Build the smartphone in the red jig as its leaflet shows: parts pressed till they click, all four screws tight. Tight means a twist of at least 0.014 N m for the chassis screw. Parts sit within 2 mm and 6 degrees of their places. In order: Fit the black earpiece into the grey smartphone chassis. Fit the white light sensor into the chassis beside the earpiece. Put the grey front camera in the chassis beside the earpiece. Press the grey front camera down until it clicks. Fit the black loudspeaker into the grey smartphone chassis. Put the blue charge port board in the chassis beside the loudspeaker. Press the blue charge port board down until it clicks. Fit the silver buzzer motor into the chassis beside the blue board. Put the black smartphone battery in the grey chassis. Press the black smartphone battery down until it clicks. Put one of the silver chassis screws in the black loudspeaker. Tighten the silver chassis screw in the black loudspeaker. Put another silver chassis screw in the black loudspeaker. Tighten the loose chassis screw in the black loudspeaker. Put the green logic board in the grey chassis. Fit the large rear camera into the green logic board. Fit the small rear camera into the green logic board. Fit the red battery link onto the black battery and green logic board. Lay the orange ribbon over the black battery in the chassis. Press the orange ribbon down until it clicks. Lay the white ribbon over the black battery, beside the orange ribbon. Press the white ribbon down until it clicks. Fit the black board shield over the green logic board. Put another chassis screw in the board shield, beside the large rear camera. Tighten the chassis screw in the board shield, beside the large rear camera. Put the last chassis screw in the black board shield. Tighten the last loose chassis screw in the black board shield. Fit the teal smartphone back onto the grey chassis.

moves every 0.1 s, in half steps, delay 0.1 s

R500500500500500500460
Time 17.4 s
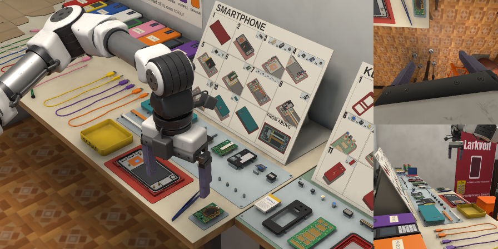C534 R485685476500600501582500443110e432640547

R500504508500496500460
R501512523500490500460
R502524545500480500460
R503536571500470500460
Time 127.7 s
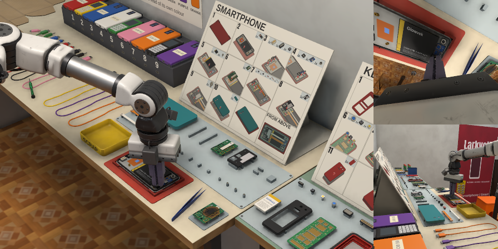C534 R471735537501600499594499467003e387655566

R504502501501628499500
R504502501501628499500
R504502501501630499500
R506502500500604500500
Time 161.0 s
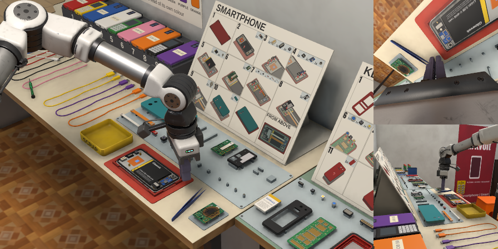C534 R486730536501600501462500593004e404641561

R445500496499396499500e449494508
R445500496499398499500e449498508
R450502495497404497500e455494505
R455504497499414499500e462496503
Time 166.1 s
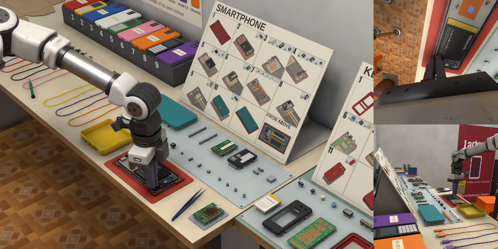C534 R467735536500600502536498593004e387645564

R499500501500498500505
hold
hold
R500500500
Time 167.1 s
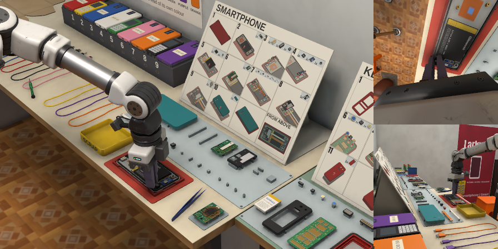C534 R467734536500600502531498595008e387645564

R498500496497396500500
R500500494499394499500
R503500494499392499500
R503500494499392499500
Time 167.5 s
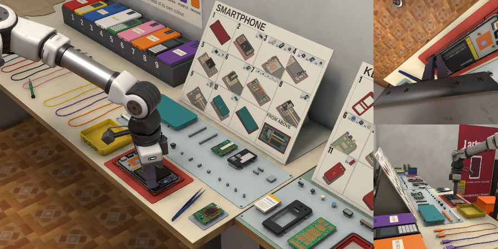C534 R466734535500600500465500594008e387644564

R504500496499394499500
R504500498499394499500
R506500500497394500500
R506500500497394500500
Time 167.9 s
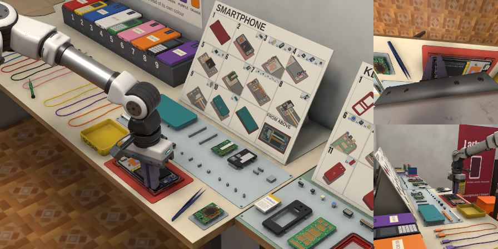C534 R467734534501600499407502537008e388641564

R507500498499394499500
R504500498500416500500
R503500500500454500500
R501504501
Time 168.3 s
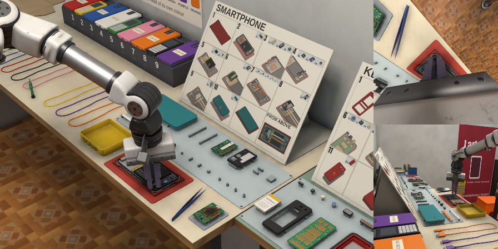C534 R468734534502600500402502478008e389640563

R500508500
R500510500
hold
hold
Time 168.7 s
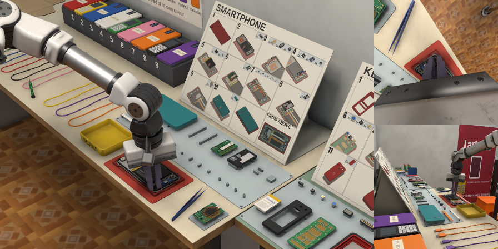C534 R468735534502600500404502472008e390640563

R500504500500500500497
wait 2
R500502500500508500500
R497504500500544500500
R494504500501582501500
R494504500501606501500
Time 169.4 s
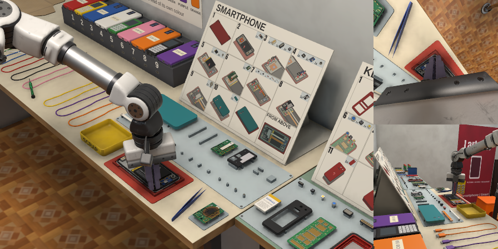C534 R468735534502600500401502489003e389641563

R493504502501612501500
R494504503500614500500
R494504503500614500500
R495504506501612501500
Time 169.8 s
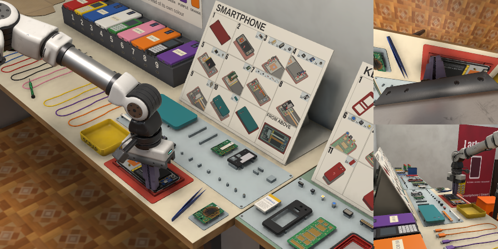C534 R467735534501600499420501561003e388642564

R495504506501612501500
R496504507501614501500
R499504507501614501500
R499504507501612501500
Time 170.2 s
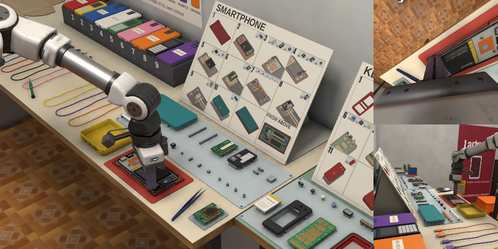C534 R466735535500600500485500599003e387644564

R499504507501606501500
R500504506500570500500
R500504503500530500500
hold
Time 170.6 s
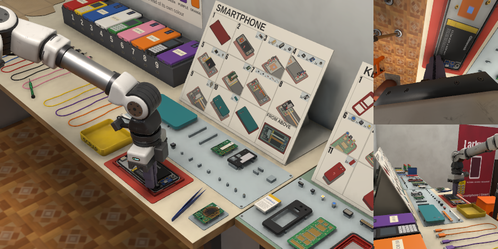C534 R466735536500600500541500591003e387645564

hold
hold
R499504501501500501505
R499502501
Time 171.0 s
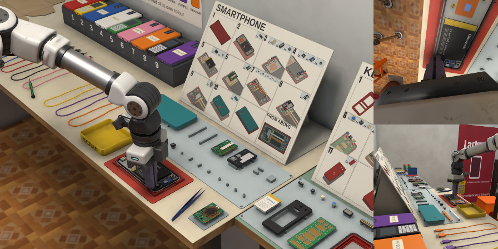C534 R466735536500600500543500590003e387645564

hold
hold
R499502499500478500500
R497502497497438500500e500506500
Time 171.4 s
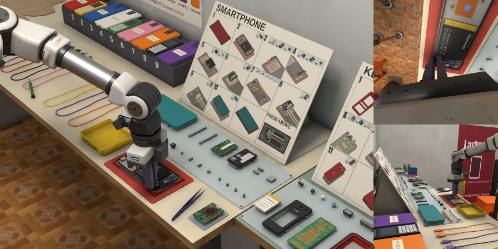C534 R466735536500600501543499590007e387645564

R498500496497404500500
R501498496499390499500
R503498494500388500500
R501498493499390499500
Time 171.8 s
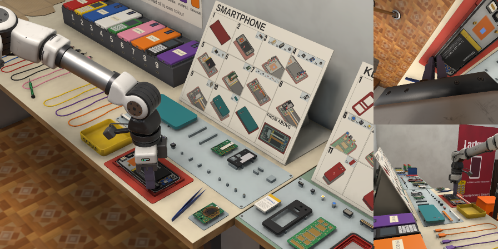C534 R466735536500600500489500599007e387644564

R503500494499390499500
R504500496499390499500
R506500497499388499500
R506500497497388500500
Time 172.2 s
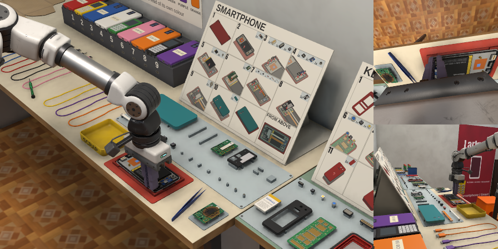C534 R467735534501600499423501564007e387643564

R504502498497388500500
R507504498500390500500
R506504500500412500500
R503504500500454500500
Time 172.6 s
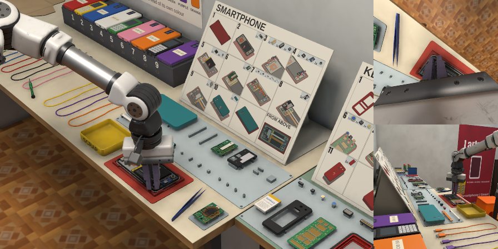C534 R468735534502600500400502492007e389640563

hold
hold
R500504500500500500497
hold
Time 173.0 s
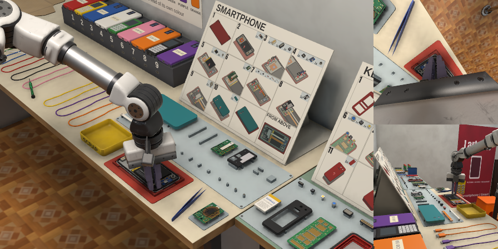C534 R468735534502600500404502472007e390640563

hold
R500504500
hold
hold
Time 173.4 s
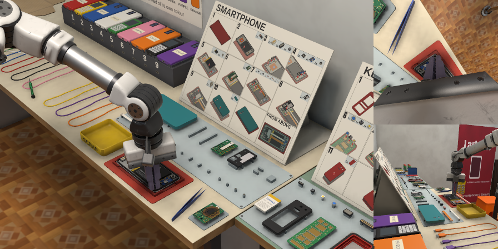C534 R468735534502600500404502471003e390640563

R500504500500508500507
R497504500500544500500
R496504499500584500500
R493504499500608500500
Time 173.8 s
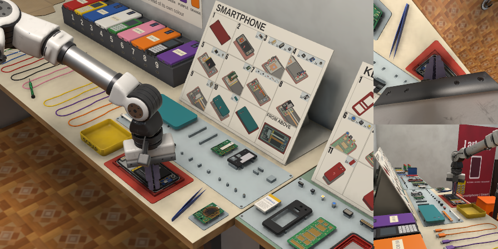C534 R468735534502600500400502498003e389640563

R494504500501612501500
R493504502501614501500
R494504503501614501500
R496504504500614503500
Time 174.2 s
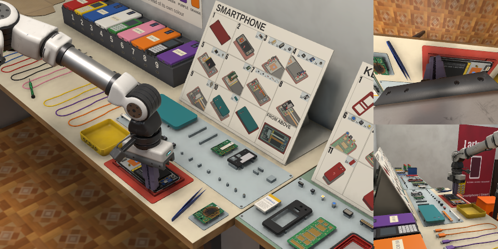C534 R467735534501600500420501560003e388642564

R496504504500614503500
R497504506501614501500
R497504506500614500500
R499504507501614501500
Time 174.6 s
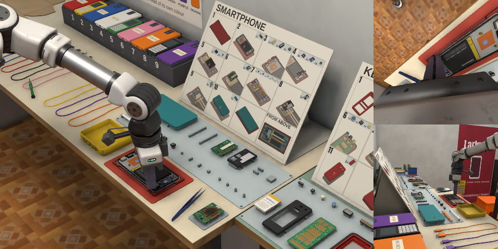C534 R466735535500600500484500599003e387643564

R500504506501606501500
R499504504501570501500
R500504503500532500500
hold
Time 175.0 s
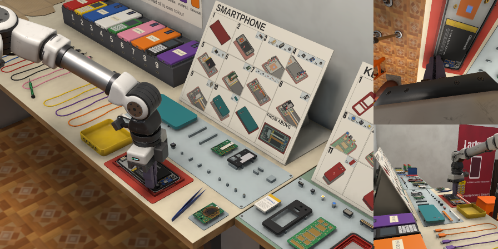C534 R466735536500600501542499591003e387645564

hold
R499504501499500501510
R499504501499500501505
R499502501
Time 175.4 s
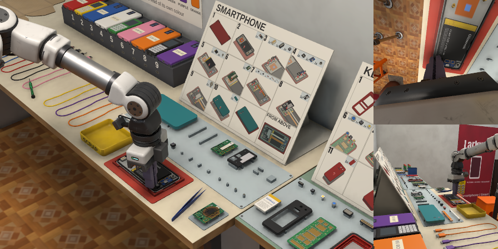C534 R466735536500600500543500590004e387645564

hold
R500502500501494501497
R500502497500460500500
R498502496500420500500
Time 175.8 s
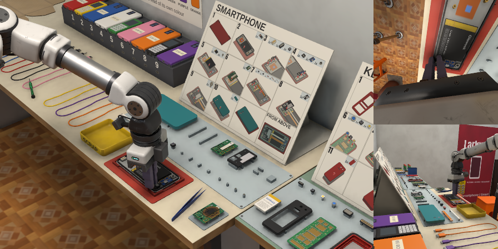C534 R466735536499600500534500594007e387644564

R500500494499394499500
R500498494499388499500e501498499
R503498494499388499500
R503498494499390499500
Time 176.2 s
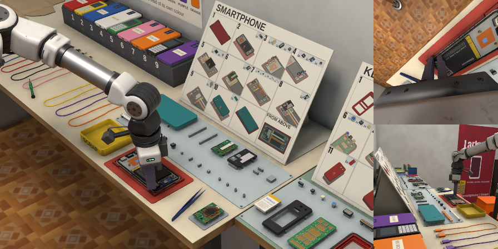C534 R466735535500600500461501592009e387644564

R503500494499390499500
R504500496497390500503
R506500497497388500503
R507500498500388500503
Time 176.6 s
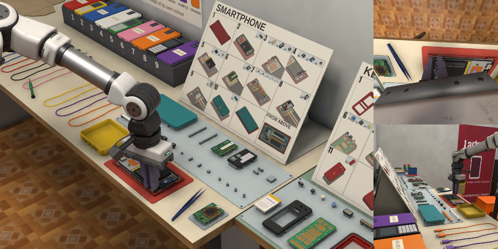C534 R467735534501600499412501548009e388642564

R506502500500390500503
R506504500499396499497
R504504501499432499500
R501504499500472500500
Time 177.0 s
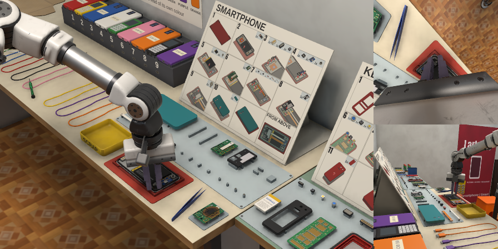C534 R468735534502600500403502477012e389640563

hold
hold
hold
hold
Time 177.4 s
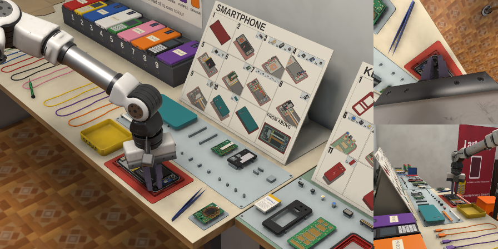C534 R468735534502600500404502472007e390640563

hold
hold
R500504500500500500497
hold
hold
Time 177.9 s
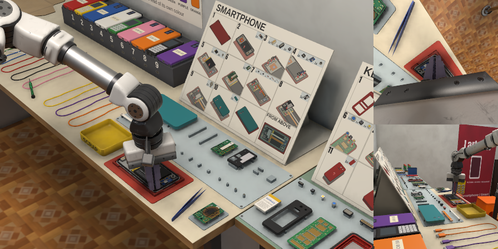C534 R468735534502600500404502471003e390640563

hold
hold
hold
R499504501499524501500
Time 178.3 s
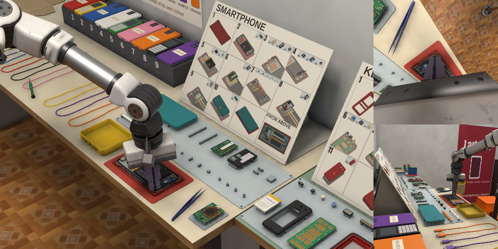C534 R468735534502600500404502471003e390640563

R497504500499564501500
R494504500500598500500
R493504502503612500500
R494504503501614501500
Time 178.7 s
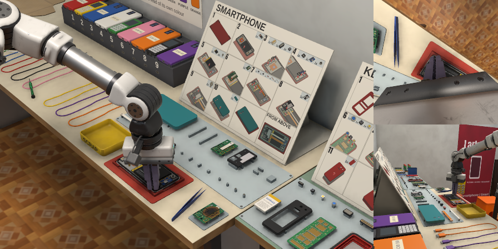C534 R467735534501600499401502517003e389641563

R494504503501614501500
R496504504500614500500
R497504506500614500507
R497504506501614501500
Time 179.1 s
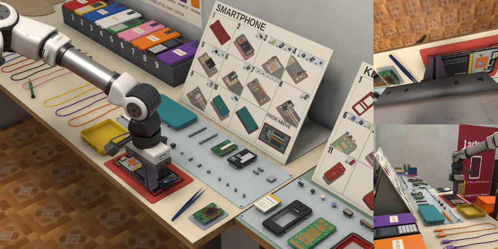C534 R466735534500600500441501581003e388642564

R499504507501614501500
R499504507501614501500
R502504507500612500500
R502504504500590500500
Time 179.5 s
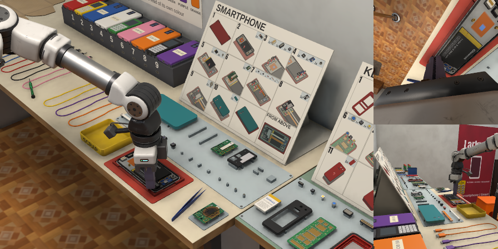C534 R466735536500600500514500599003e387644564

R502504504500550500500
hold
R500504500
hold
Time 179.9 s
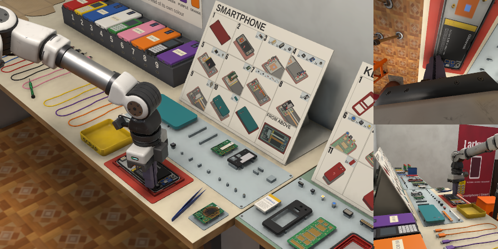C534 R466735536500600500543500590003e387645564

R500504500500502500510
R500504500500502500505
R500502500
hold
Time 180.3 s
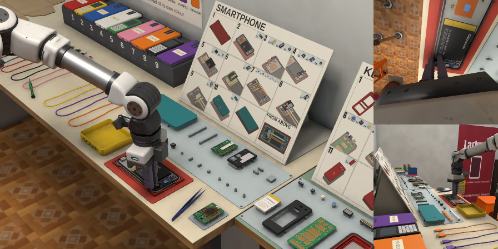C534 R466735536500600501543499590013e387645564

R500502500500494500497
R500502500500458500500
R500502497500418500500
R500500494497394500497
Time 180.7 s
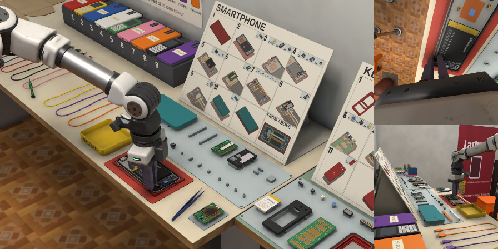C534 R466735536500600500527500596011e387645564

R501498493499388499500
R503498494499388499500
R503498494499390499503
R504500496497390500500
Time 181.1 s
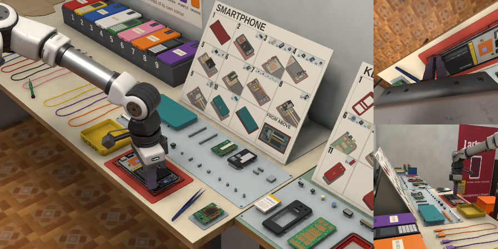C534 R466735535500600500452501588005e387643564

R504500496499390499500
R506500497500388500500
R506500497500388500500
R506502500499388499500
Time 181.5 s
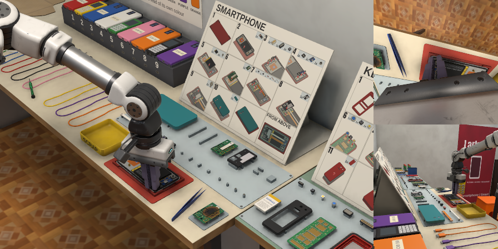C534 R467735534501600500402501521007e389640563

R506504500499396499500
R503504500499432499500
hold
hold
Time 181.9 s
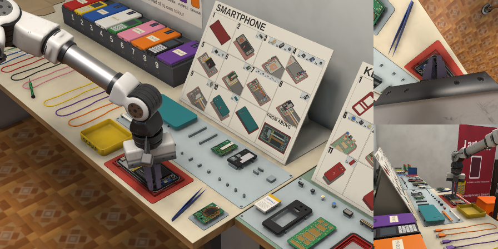C534 R468735534502600500404502472007e390639563

R500504500499500501500
hold
hold
R500504497500502500497
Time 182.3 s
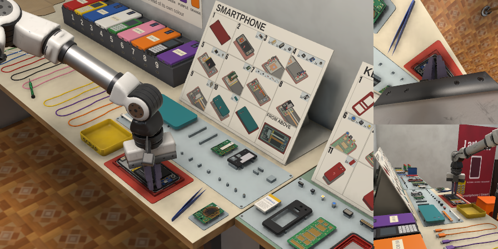C534 R468735534502600500404502471007e390639563

hold
hold
hold
hold
hold
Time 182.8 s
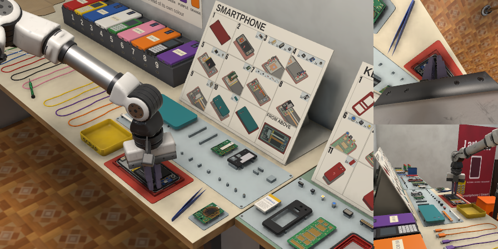C534 R468735534502600500404502472003e390639563

hold
hold
hold
hold
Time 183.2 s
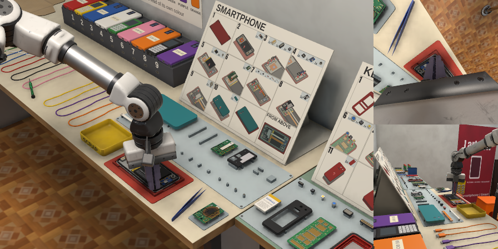C534 R468735534502600500404502472003e390639563

R499504499499524499500
R497504497500564500500
R494504497500598500500
R493504499501612501500
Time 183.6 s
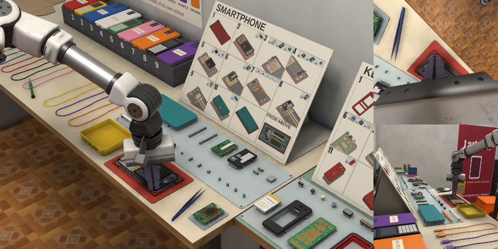C534 R468735534502600500400502497003e390639563

R494504500501614501500
R493504502501614501500e493520505
R494504503499614501500
R496504504499614501500
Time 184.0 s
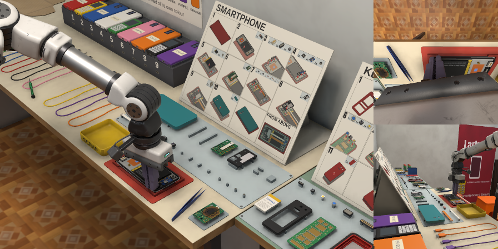C534 R467735534501600500426501568003e388641563

R496504504501614501500
R497504506501614501500
R499504504501614501500
R500504506501614501500
